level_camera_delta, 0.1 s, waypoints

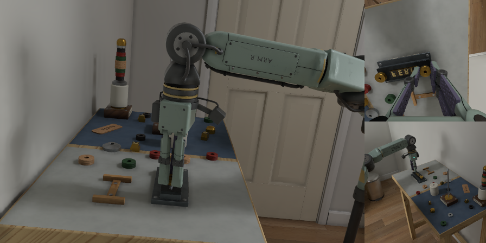R 10 298 655, 0 100 1, -20 0 -98, 23. Base. Camera 1219, 3 28 96, 100 -9 0

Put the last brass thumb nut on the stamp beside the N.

R500506500500501500493 B501500500
